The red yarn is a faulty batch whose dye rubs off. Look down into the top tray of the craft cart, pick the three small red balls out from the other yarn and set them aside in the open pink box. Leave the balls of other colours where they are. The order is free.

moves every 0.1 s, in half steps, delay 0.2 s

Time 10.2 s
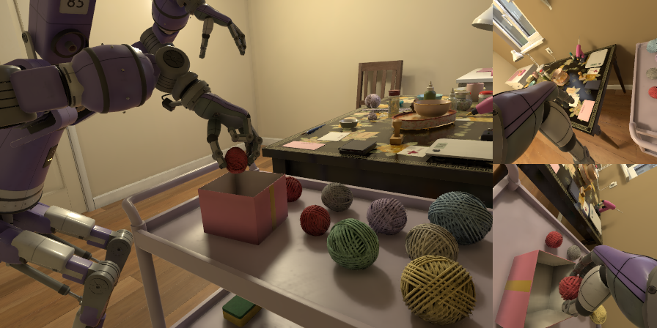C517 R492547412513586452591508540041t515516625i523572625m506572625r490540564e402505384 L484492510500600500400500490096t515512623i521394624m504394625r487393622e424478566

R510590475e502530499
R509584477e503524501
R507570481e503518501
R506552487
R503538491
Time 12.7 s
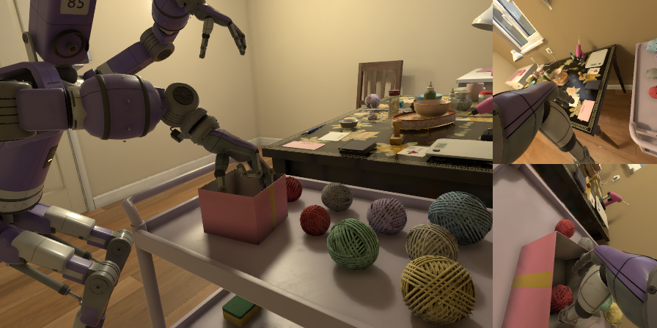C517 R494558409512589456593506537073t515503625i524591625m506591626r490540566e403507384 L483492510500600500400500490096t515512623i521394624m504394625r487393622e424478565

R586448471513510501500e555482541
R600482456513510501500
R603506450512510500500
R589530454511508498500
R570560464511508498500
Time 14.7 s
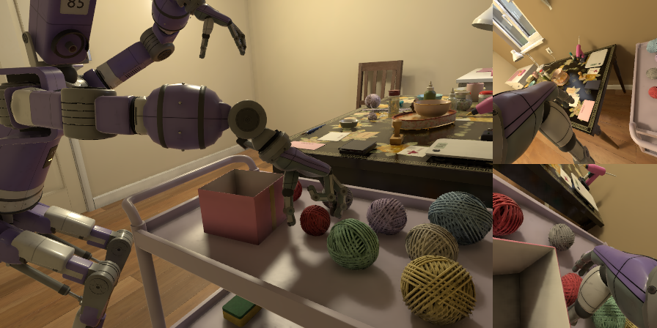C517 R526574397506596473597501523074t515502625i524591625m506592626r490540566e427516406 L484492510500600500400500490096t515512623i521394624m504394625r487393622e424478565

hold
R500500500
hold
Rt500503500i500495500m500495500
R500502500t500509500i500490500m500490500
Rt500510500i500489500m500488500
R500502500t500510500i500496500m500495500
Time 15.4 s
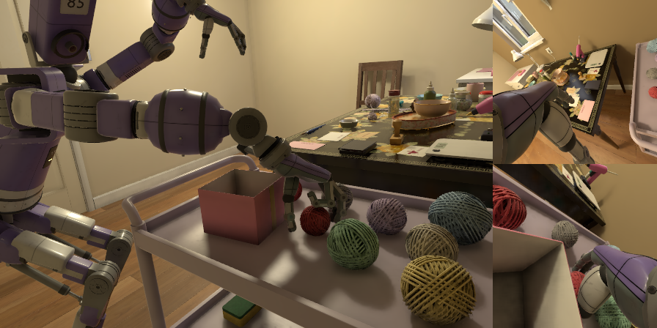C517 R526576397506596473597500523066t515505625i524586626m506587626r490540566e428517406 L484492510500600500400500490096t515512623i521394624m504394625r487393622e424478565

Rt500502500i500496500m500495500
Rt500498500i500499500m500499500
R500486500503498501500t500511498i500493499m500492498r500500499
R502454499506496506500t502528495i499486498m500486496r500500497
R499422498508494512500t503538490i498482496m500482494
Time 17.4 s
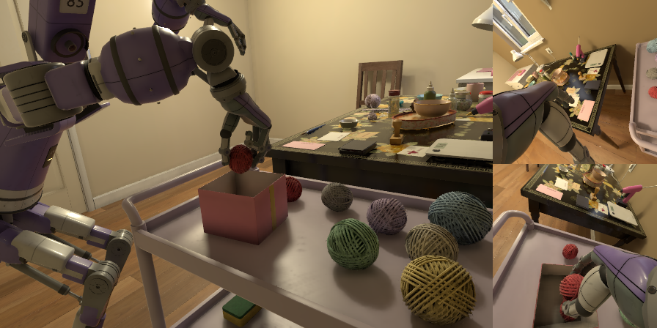C517 R493546413473596496582526550043t515516624i524574625m506574625r490541562e416505394 L484492510500600500400500490096t515512623i521394624m504394625r487393622e424478566

R492516495r500500501
R481536486
R474564486r500500501
R474586500
R479590511
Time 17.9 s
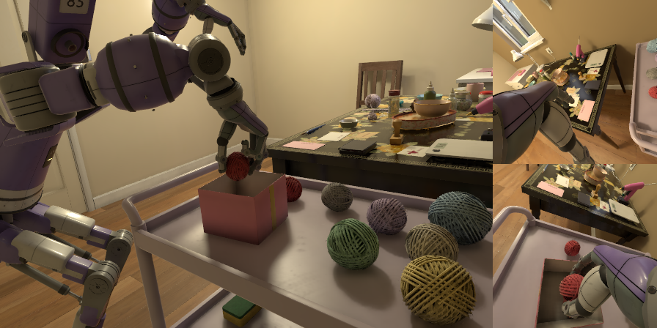C517 R490553411472596496582526550044t515515624i524574625m506574625r490540564e412508390 L483492510500600500400500490096t515512623i521394624m504394625r487393622e424478566

R482582512
R487562509e490506492
R490546507e495498496
R495526503
hold
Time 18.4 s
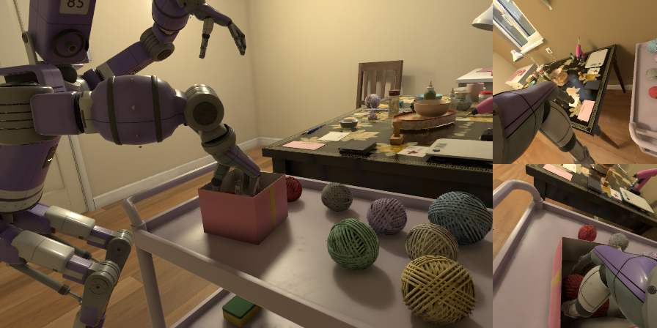C517 R486572413472596496582526550044t515515624i524574625m506574625r490540564e409511388 L484492510500600500400500490096t515512623i521394624m504394625r487393622e424478565

hold
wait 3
R500502500t500501500i499500500m500499500
Rt500499500i500501500m500501500
R500504500
Rt500498500i500502500m500502500
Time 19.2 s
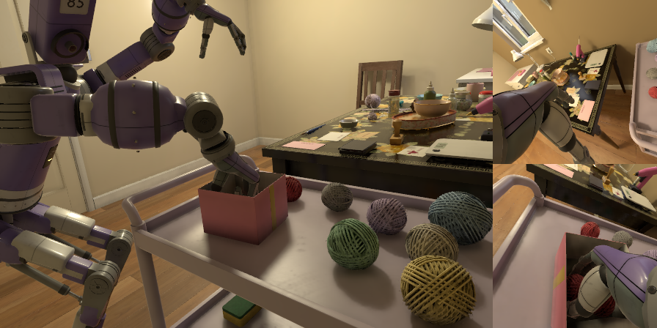C517 R485574414472596496582526550044t515515625i523574625m506574626r490540564e408512388 L484492510500600500400500490096t515512623i521394624m504394625r487393622e424478566

Rt500497500i500503500m500502500
Rt500496500i500504500m500504500
Rt500493500i500510500m500510500r500500501
Rt500495500
Rt500502500i500502500m500502500r500500501
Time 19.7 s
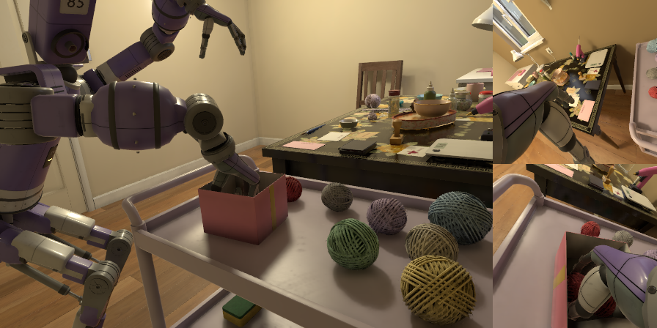C517 R485574414472596496582526550053t515510625i524578625m507578626r490540564e408512388 L484492510500600500400500490096t515512623i521394624m504394625r487393622e424478566

R505482497499504498500t500499500i500503500m500503500
R512452492501512497500t500494500i500507500m500508500
R518422488503522493500i500508500
R523404488503530491500
R533398493504536488500
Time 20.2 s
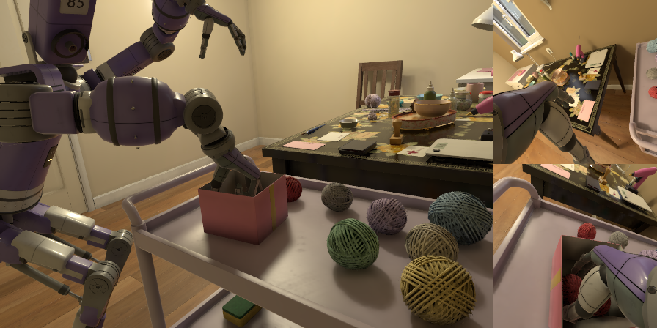C517 R487568413474596498586524546070t515504625i524589626m507590626r490540566e408509387 L484492510500600500400500490096t515512623i521394624m504394625r487393622e424478566

R544406505504536488500
R556432528503538486500
R563472550503538486500e536488529
R567506566504538488500e542500535
R566534572504536488500e547504539
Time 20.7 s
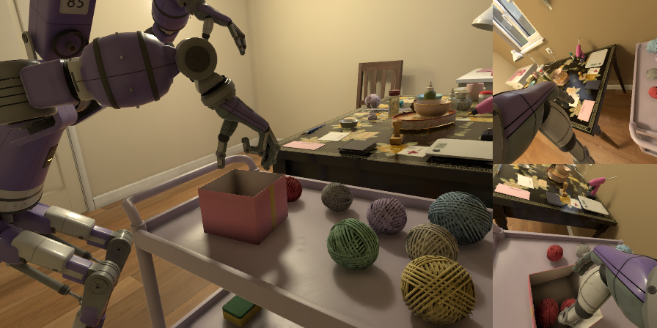C517 R498546415485599508598513516076t515501625i524592626m507593626r490540566e411502390 L483492510500600500400500490096t515512623i521394624m504394625r487393622e424478565

R561546575503536486500e545510540
R554556572504534488500
R546556563503528491500
R537546550502520492500
R522530534501514494500
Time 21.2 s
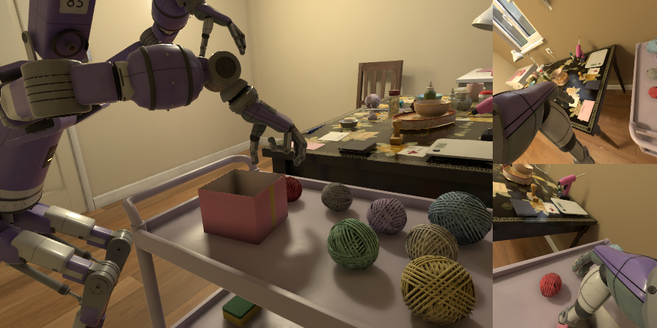C517 R515556433499599513599503486076t515501625i524592626m507593626r490540566e423505401 L484492510500600500400500490096t515512623i521394624m504394625r487393622e424478566

R509514513
hold
R500500500
hold
R500514500
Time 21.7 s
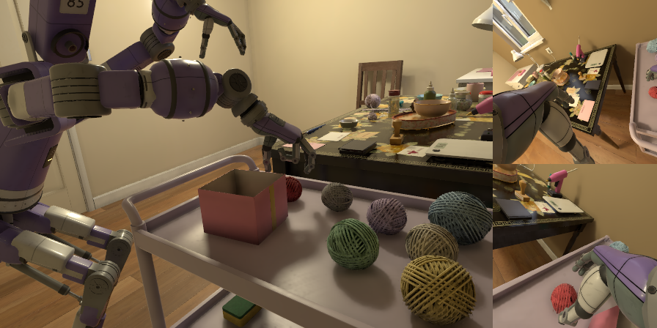C517 R519561439503599514597501478076t515501625i524592626m507593626r490540566e426506404 L484492510500600500400500490096t515512623i521394624m504394625r487393622e424478566

R500534500
R500552500
R500558500
R500550500
R500536500
R500520500
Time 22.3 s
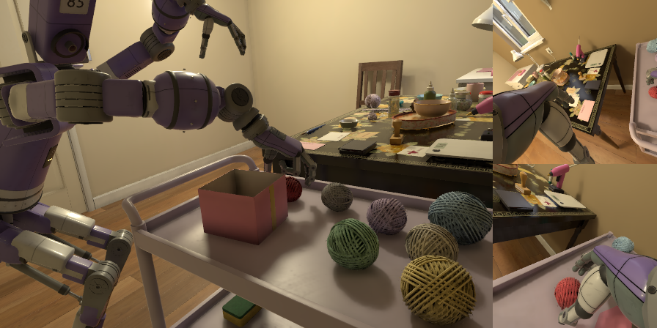C517 R519571439503599514597501478076t515501625i524592626m507593626r490540566e427510405 L484492510500600500400500490096t515512623i521394624m504394625r487393622e424478566

R500510500
hold
hold
hold
Rt500505500i500495500m500494500
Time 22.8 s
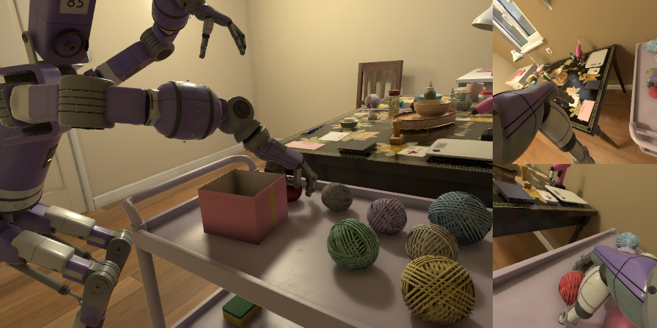C517 R519575439503599514597500478076t515501625i524592626m507593626r490540566e427511406 L484492510500600500400500490096t515512623i521394624m504394625r487393622e424478566

R500500500t500511500i500489500m500489500
Rt500511500i500489500m500488500
R500502500t501500500i500501500m500499500
Rt501510500i500496500m500495499r500500499
R500496500t502526496i499488499m499488497r500500497
R500468500500506500500t503540490i498479497m499480495
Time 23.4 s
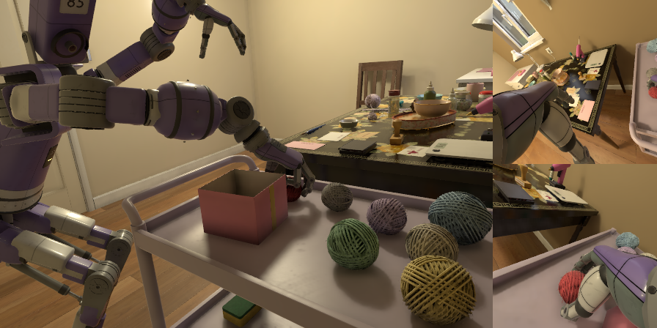C517 R519575439503599514597500478058t515511625i524584626m507583626r490540565e427511406 L484492510500600500400500490096t515512623i521394624m504394625r487393622e424478566

R499436498500514500500t503538489r500500497
R495408496498524501500t502535490i499480496m500480494r500500497e496464498
R489396490498530501500t501526494i499484498m500485497
R476394477498534501500t501516497i500489499m500490498r500501497
R460406464497536502500t501510498i500494499m500494499
